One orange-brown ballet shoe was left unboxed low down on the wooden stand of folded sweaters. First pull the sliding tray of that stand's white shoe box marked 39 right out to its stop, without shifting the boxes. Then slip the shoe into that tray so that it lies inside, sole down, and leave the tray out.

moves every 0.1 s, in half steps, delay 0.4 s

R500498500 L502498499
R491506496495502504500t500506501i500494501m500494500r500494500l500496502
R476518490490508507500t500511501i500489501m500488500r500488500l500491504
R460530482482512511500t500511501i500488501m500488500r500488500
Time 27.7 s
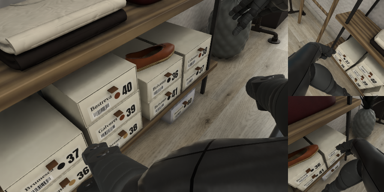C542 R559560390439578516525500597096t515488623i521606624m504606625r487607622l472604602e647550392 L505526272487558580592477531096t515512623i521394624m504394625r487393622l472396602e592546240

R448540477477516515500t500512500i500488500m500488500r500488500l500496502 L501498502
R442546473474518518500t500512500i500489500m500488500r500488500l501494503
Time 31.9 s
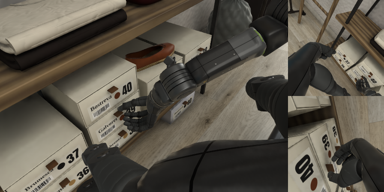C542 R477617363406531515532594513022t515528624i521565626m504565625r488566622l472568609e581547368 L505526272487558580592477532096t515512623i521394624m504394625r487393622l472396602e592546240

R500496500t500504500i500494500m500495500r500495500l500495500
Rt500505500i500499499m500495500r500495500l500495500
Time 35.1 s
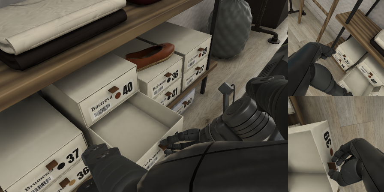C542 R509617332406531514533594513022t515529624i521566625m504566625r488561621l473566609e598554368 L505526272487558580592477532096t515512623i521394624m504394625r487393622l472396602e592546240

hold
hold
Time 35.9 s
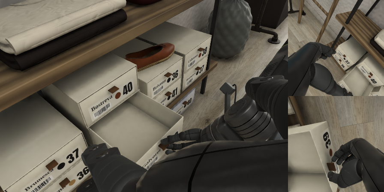C542 R512617331406531514533594513026t515526625i521567626m504567625r488568622l472570609e600554368 L504526272487558580592477531096t515512623i521394624m504394625r487393622l472396602e592546240

R526486524520482482500
R525486528524480481500
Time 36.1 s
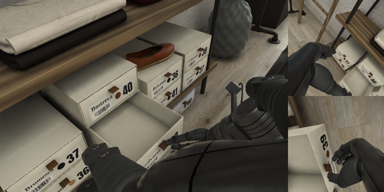C542 R515616331406533512534592516028t515525624i521568626m504568625r488569622l472571609e602555369 L505526272487558580592477531096t515512623i521394624m504394625r487393622l472396602e592546240

R523486529523480479500e494498529
R522486527523480479500
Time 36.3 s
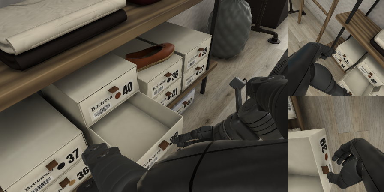C542 R518615332408537509538589524028t515525624i521568626m504568625r488569622l472571609e604555372 L505526272487558580592477531096t515512623i521394624m504394625r487393622l472396602e592546240

R520484527524480481500
R520486527524480481500
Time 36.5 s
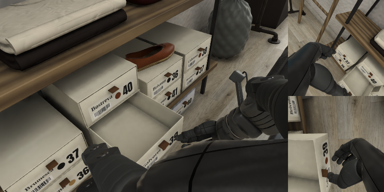C542 R521614334410542506542585531028t515525624i521568626m504568625r488569622l472571609e604555373 L504526272487558580592477531096t515512623i521394624m504394625r487393622l472396602e592546240

R520486527523478479500e502498514
R520486527523478479500e510500507
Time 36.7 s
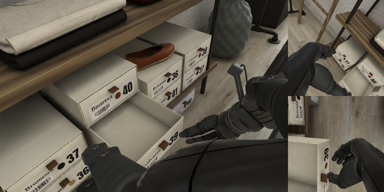C542 R524613338414550503546577544028t515525624i521568626m504568625r488569622l472571609e604555378 L504526272487558580592477531096t515512623i521394624m504394625r487393622l472396602e592546240

R520486527524480481500e515502502
R519486530524480481500e515504500
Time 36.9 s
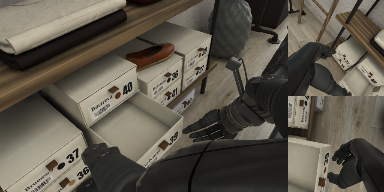C542 R526612341417556501548569554028t515525624i521568626m504568625r488569622l472571609e604555380 L504526272487558580592477531096t515512623i521394624m504394625r487393622l472396602e592546240

R511486532524480481500e511502501
R506486536523480479500e507502502
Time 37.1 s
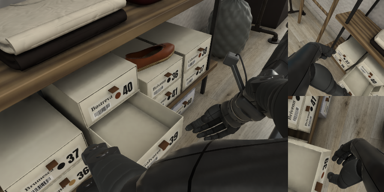C542 R528610343422563499548560564028t515525624i521568626m504568625r488569622l472571609e605555381 L504526272487558580592477531096t515512623i521394624m504394625r487393622l472396602e592546240

R499484540523480479500e502500501
R496486543524480481500e501500504
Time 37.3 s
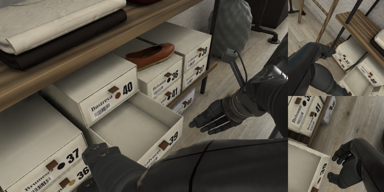C542 R531609346427568499547551572028t515525624i521568626m504568625r488569622l472571609e606555381 L505526272487558580592477531096t515512623i521394624m504394625r487393622l472396602e592546240

R493486541524480481500e499498504
R495486541524480481500e499500504
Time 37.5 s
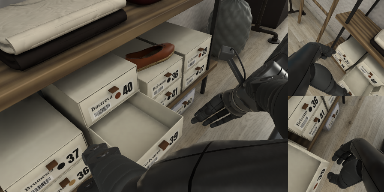C542 R532608350433574499544541580028t515525624i521568626m504568625r488569622l472571609e607555382 L504526272487558580592477531096t515512623i521394624m504394625r487393622l472396602e592546240

R493484541524478481500e499500504
R495484541523478479500e499500504
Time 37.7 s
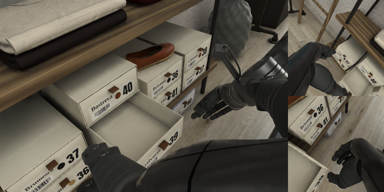C542 R531607355438579501541531586028t515525624i521568626m504568625r488569622l472571609e608555382 L504525272487558580592477531096t515512623i521394624m504394625r487393622l472396602e592546240

R495484541523480479500e497498505
R495486541524480481500e496498507
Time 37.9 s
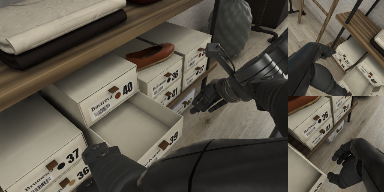C542 R531606359444583503536520591028t515525624i521568626m504568625r488569622l472571609e608555383 L504526272487558580592477531096t515512623i521394624m504394625r487393622l472396602e592546240

R493486541524480481500e492496515
R493486541524480481500e492498517
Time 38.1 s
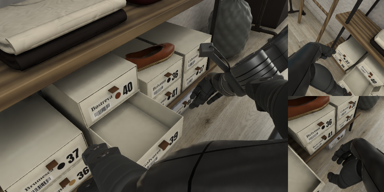C542 R531605363451587506529510595028t515525624i521568626m504568625r488569622l472571609e608555384 L504526272487558580592477531096t515512623i521394624m504394625r487393622l472396602e592546240

R493486541523478479500e496498516
R496488538523478479500e495496518
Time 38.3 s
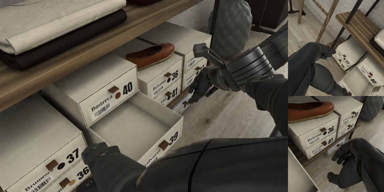C542 R530603368457590510523500597028t515525624i521568626m504568625r488569622l472571609e607555384 L504526272487558580592477531096t515512623i521394624m504394625r487393622l472396602e592546240

R496486538524480481500e495494518
R495486541524480481500e500496515
